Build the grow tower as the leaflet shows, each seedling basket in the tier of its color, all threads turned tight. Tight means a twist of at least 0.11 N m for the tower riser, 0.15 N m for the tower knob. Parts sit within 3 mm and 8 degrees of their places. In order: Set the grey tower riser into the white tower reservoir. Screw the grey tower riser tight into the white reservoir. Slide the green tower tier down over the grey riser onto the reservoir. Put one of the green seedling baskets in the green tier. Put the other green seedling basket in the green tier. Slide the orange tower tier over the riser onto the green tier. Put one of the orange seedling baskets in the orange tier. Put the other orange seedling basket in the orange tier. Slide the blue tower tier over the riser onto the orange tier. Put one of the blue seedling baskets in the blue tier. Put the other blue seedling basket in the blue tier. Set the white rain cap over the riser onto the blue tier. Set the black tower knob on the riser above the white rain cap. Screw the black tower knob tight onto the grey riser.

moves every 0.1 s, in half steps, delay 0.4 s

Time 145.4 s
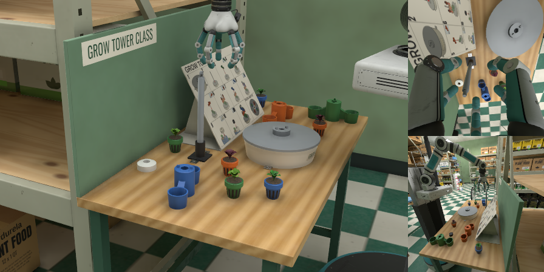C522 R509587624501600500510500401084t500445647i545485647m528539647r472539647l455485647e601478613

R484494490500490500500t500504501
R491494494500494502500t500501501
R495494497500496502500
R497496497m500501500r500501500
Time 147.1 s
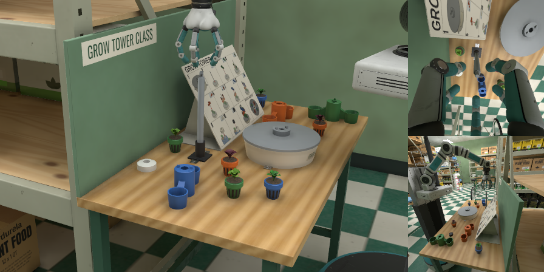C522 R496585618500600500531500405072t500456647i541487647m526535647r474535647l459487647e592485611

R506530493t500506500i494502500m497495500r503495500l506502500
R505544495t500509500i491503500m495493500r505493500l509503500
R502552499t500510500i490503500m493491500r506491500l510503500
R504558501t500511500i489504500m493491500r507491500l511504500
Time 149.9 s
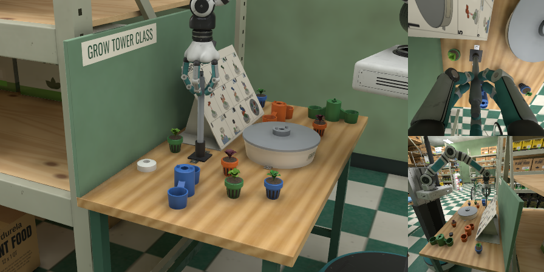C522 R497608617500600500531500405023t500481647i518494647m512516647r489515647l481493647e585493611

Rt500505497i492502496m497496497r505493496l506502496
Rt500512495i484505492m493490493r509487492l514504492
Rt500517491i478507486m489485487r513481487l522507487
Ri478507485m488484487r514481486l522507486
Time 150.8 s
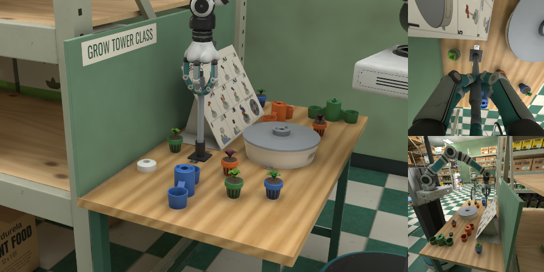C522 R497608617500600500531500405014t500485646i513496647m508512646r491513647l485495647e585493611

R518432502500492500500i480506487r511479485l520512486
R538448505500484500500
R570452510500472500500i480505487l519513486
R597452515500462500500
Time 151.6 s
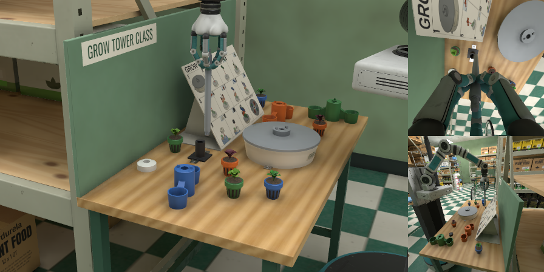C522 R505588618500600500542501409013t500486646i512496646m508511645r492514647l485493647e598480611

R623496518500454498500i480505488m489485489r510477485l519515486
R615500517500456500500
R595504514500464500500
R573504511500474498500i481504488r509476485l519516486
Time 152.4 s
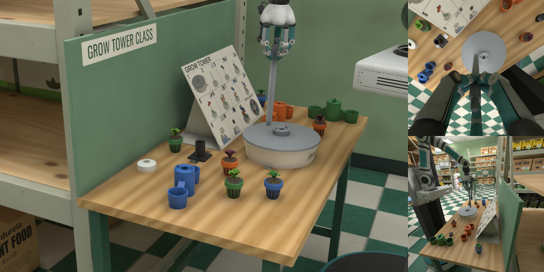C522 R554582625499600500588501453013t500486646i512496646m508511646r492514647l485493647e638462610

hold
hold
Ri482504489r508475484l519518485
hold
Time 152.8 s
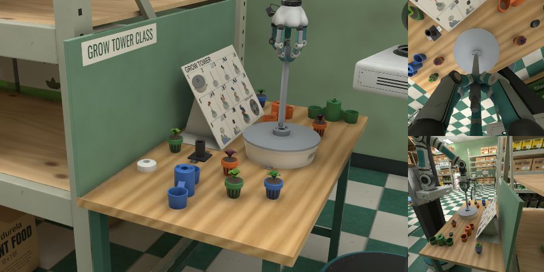C522 R561583626500600500592500462013t500486646i512496646m508512646r491514647l485494647e643461609

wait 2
R505500497
R508502494
R508504494i483503489m490486489r508474483l518519484
R505506495
R503510497500508502500
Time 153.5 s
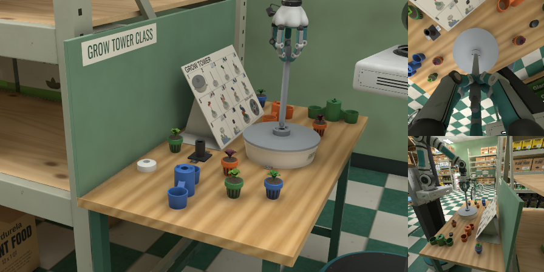C522 R561583626500600501593500462013t500486646i512496646m508512646r491514647l485494647e643461609

R502514500498518501500
R502512500498534500500
R500508502500548500500i484503490r507473483l518520484
R498504501500558500500
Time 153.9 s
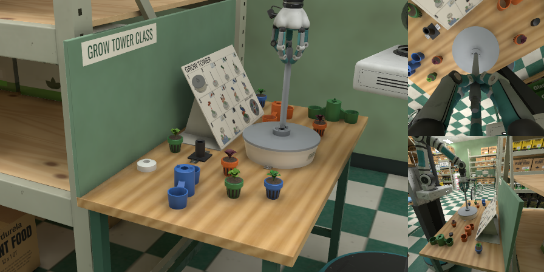C522 R562585624500600501592500462013t500486646i512496646m508512646r491514647l485494647e643461609

R501504494500562500500i478509486m487486489r513483487l521501488
R502506499500558500500
R501508502500548500500
R503510505498528500500m486486488r511481486
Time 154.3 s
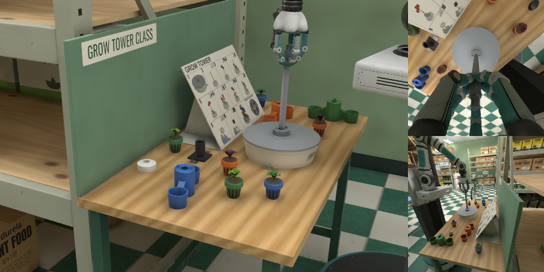C522 R562587625500600500578500437013t500484647i514494647m510510645r491511646l485500645e641462609

R503512507498510500500
hold
R503514505
hold
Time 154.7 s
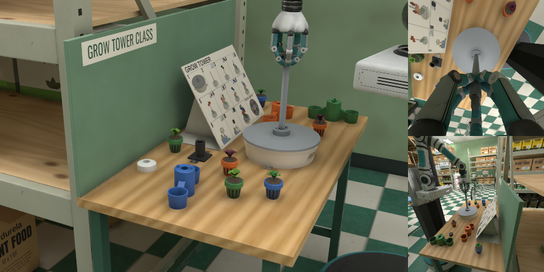C522 R561587625500600501551501414013t500484647i514494647m510510645r493512646l485499645e641462609

hold
R503504505
R503494505
R503488505t500516491m487486488r512481486l521502488
R503484505
R503484505
R501482504
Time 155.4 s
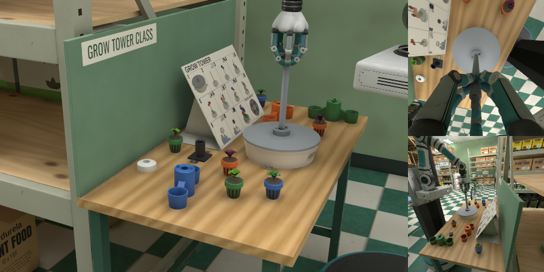C522 R562587625499600500547500412013t500484647i514495647m510510645r492512646l485499645e641462609

hold
hold
R502484500
R502484500502502500500
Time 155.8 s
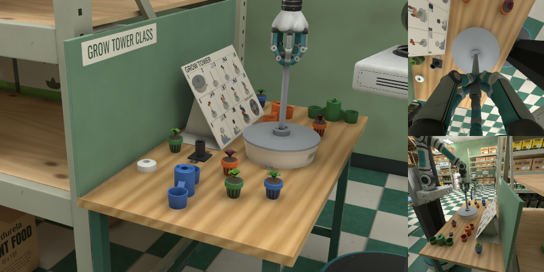C522 R562587626500600500547500412013t500484647i514495647m509511646r492512647l484499646e641462609

R502484500502508500500
R502484500500516500500
R502484500500532502500
R500484502500548502500
R500484502500560500500
R501486502500564500500
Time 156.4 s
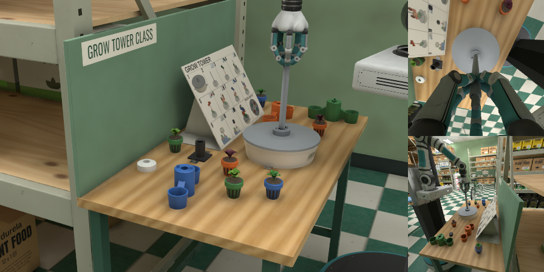C522 R562587625500600500545500411013t500484647i514495647m509511646r492512647l484499646e641462609

R503488505500558500500
R503490505500548500500
R504492507500528500500
hold
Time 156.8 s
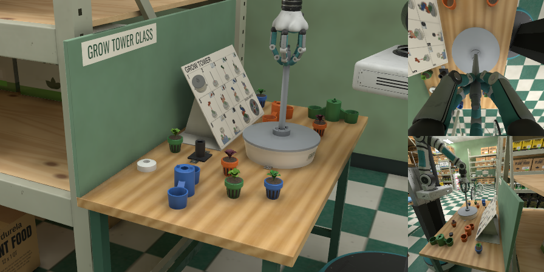C522 R562587625500600500513500401014t500484647i514495647m510511646r492512647l484499646e641462609

R505494505
hold
R505494505
hold
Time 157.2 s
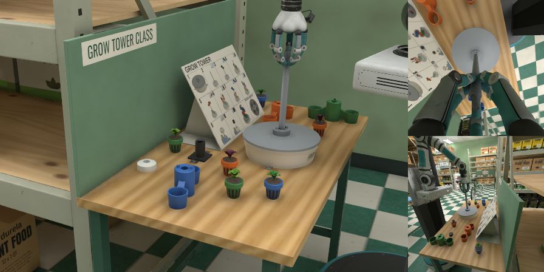C522 R561587626500600500479500402014t500485647i514495647m510511646r492513647l485500646e641462609

hold
R505496505
hold
R505498505
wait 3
R504500507
hold
hold
R505500505502542500500i476507484m486483486r513479485l522501487
R505500505500586500500
R507500506500604498500
R507500506500606498500
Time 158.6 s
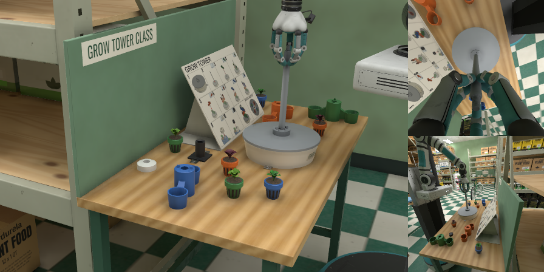C522 R561587626500600500478500402014t500485647i514496647m510511646r492513647l485500646e641462609

R507500506500606498500
R507500504500606500500
R507500504500606500500
R507500504500604498500
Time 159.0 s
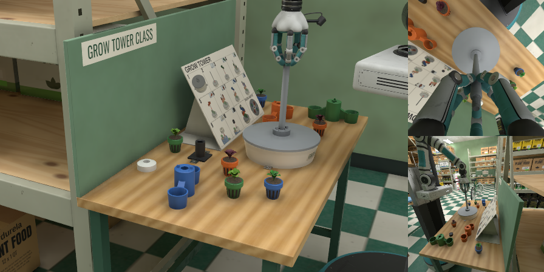C522 R561587626500600500427500432014t500485647i514495647m510511646r493513647l485500646e641462609

R507500504499604498500
R507500504499606498500
R507500504500606500500
R506500501500606498500
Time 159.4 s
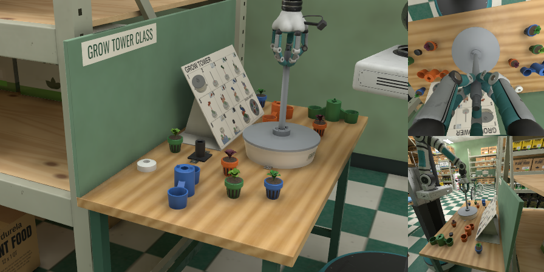C522 R561587626499600500400499504013t500485647i514495647m510511646r493513647l485500646e641462609

R506500501500606498500t500517490i476509483m484484486r511479485
R506500501500606500500
R506500501500606500500
R506500501498606500500
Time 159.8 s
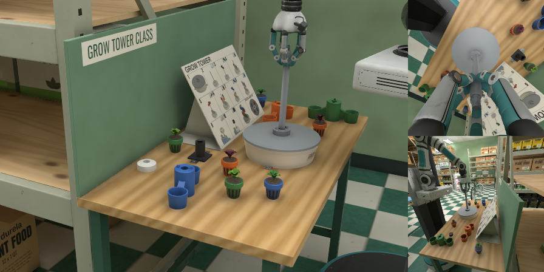C522 R561587626500600500432500573013t500485647i514495647m510510646r493513647l485500646e641462609

R504500501498606500500
R504500501500604500500
R504500501500604498500
R503500503500606500500
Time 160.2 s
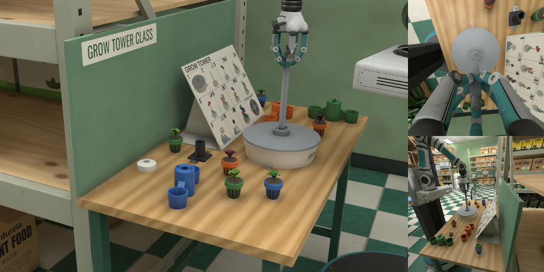C522 R561587626500600500504500600013t500485647i514495647m510510646r492512647l485499646e641462609

R503500503500606500500
R501500502500606500500
R501500502500602500500
R501500502500566500500
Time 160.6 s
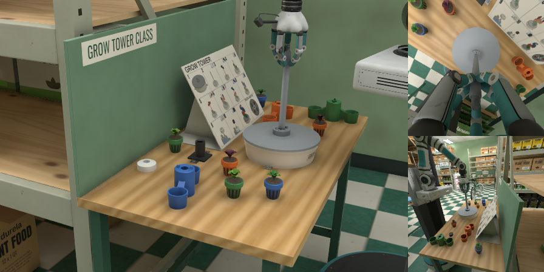C522 R561587626500600500573500568013t500485647i514495647m510510646r492512647l485499646e641462609

R501500502500526500500
hold
Ri477509484m486485487r513480485l523501486
Rt500514492i481508488m489487490r511484488l518502489
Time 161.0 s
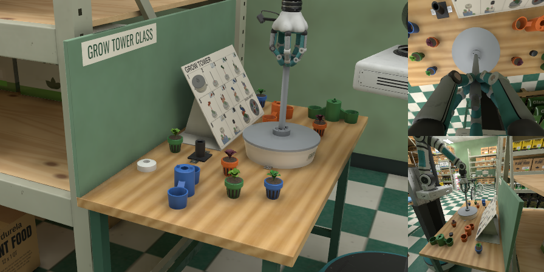C522 R562587626500600500600500507013t500485647i513495647m509510646r492512647l485499646e641462609

R501498502500496500500t500505497i492503496m495495496r504493496l507501496
R501498502500494500500t500499500i500499500m500501500r499500500l500500501
Rl499500500
Ri501500500m501500500r500500499
Rt500500499m501500499r500500499
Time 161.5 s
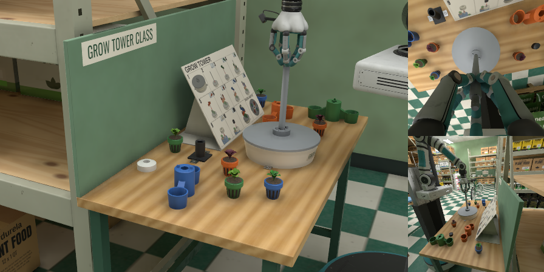C522 R562587626500600500600500495013t500485647i514495647m509510646r492512647l485499646e641462609

Rt500498499i502499499m502502499r499502499l499499499
Rt500494500i508498499m504506500r496505500l495496500
R501498502500494500500t500495500i506498500m503506501r496506500l495494500
R502498500500462500500i505499500m501504501r498503500
R504498499500424500500i501500500l499497500
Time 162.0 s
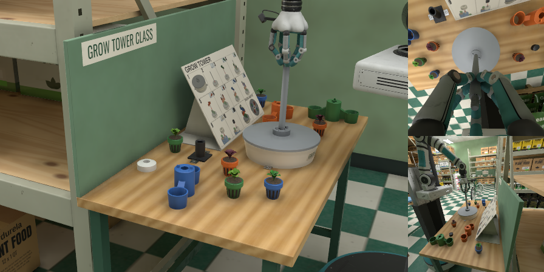C522 R561587626500600500600500498018t500482647i515494648m510512646r490514647l482499647e641462609

R504500499500402502500
R504498499500396502500l501500500
R504498499500394500500
R504498499500394500500
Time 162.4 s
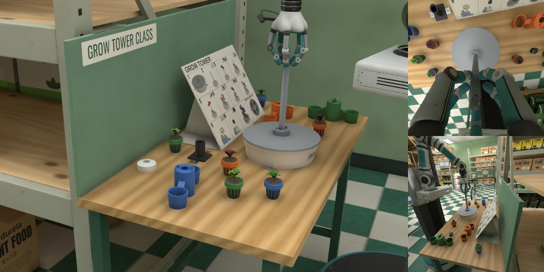C522 R561587626500600500600500509029t500477647i521493647m513517646r487519647l478494646e640462610

R502500499500394500500
R502498500500394500500
R504498501500394500500
R504498501500394502500
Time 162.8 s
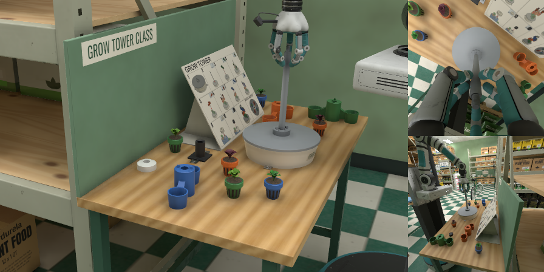C522 R562587626500600500566500575029t500477647i521493647m513518646r487519647l478493646e641462609

R504500501500392502500
R503500503500394500500
R503498503500394500500
R501498502500394500500
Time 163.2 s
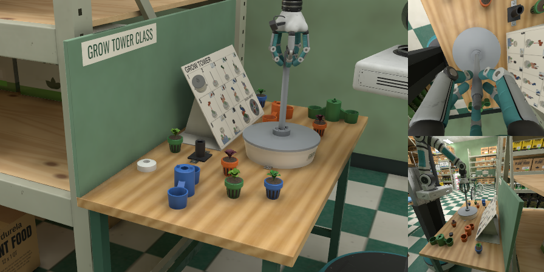C522 R562587625500600500503500600029t500477647i521493647m513518646r487519647l478493646e641462609

R502498500500394500500
R502498500500394500500
R503498503500394500500
R503498503500394500500
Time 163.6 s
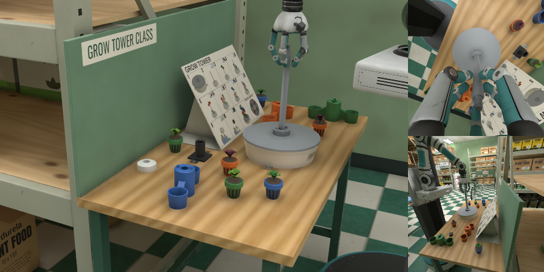C522 R562587625500600500431500572029t500477647i521493647m513518646r487519647l478493646e641462609

R501500502500394500500
R502500500500394502500
R502498500500394502500
R501498502502392500500
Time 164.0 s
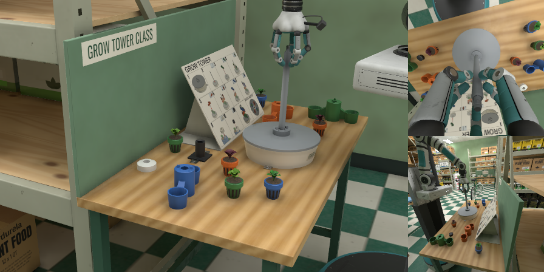C522 R562587626501600500400501492029t500477647i521493647m513518646r487519647l478493646e641462609

R500498502502392500500
R500498500500394500500
R502498500500394500500
R502500500500394500500
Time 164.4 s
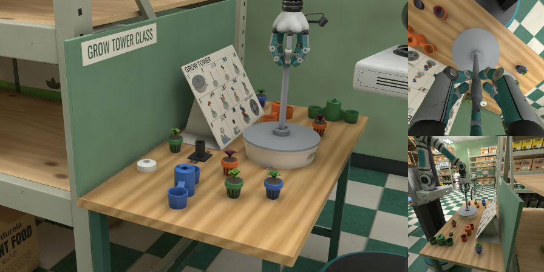C522 R562587626500600500428500430029t500477647i521493647m513518646r487519647l478493646e641462609

R502500500500394500500
R502498500500394500500
R502498500500394502500
R502498500500398502500
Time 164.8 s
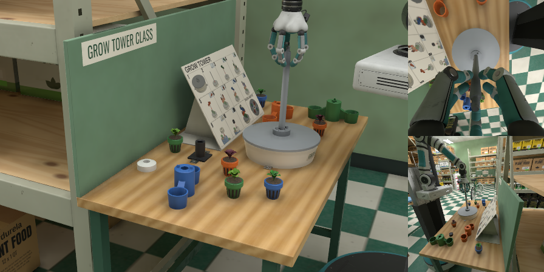C522 R562587626500600500510500400029t500477647i521493647m513518646r487519647l478493646e641462609

R502498500500434500500
R502498500500474500500
hold
hold
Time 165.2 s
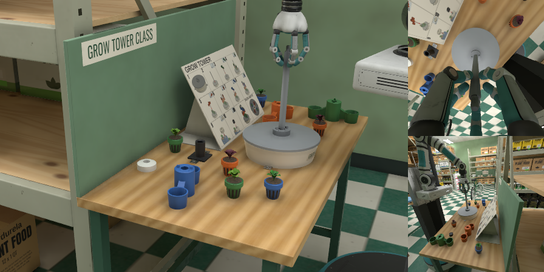C522 R562587626500600500571500430029t500477647i521493647m513518646r487519647l478493646e641462609

R502498500500504500500t500502500i498501500r501498500l501500500
R502498500500506500500t500505500i495502500m498497500r503496500l504501500
Rt500505500i495502500r503496500
Rt500505500i495502500m497496500r503495500l505501500
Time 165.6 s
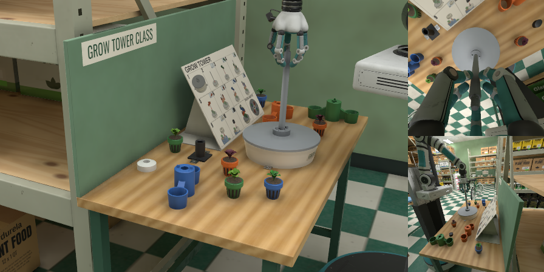C522 R562587626500600500593500463029t500477647i521493647m513518646r487519647l478493646e641462609

Rt500505500i494502500m497496500r503495500l505501500
R504500501500506500500t500505500i494502500m497496500r503495500l505501500
R503500503500542500500t500500499i498500499m497496500r500499499l500500499
R503500503500580500500t500502499i497501499m499499500r502497499l502501499
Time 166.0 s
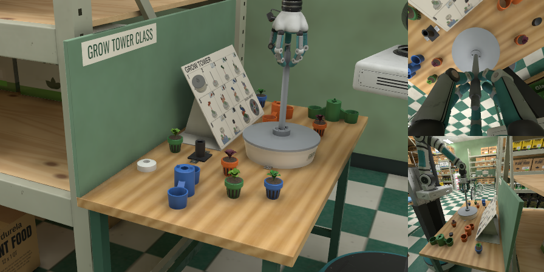C522 R562587626500600500592500461023t500481647i518494647m512516646r489516647l481494647e641462609

R504500501500600500500t500509496i489504494m495493495r507490494l511503495
R504500501500604500500t500515493i482507489m490487490r512483489l519506490
R503500503500606500500t500518489i476508484m487482485r515478483l525507484
R503500503500606500500i477508484
